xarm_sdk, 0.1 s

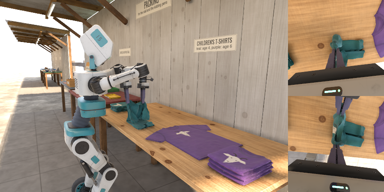R 321 -73 173, 8 -8 -99, 8 -99 9, 3. L 464 -60 157, -7 -10 -99, 9 -99 9, 5. Base. Camera -250 -1566 506, 43 89 -18, 90 -44 0
right.set_servo_cartesian([321.2, -72.6, 172.5, 175.1, -4.1, 5.0])
right.set_gripper_position(19)
left.set_servo_cartesian([464.2, -59.9, 156.8, 174.7, 4.3, 4.7])
left.set_gripper_position(36)
base.move(0.0, 0.0, 0.0)

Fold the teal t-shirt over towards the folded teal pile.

right.set_servo_cartesian([321.0, -75.0, 173.6, 175.1, -4.1, 4.5])
right.set_gripper_position(32)
left.set_servo_cartesian([464.0, -63.4, 156.8, 174.7, 4.3, 4.2])
left.set_gripper_position(47)
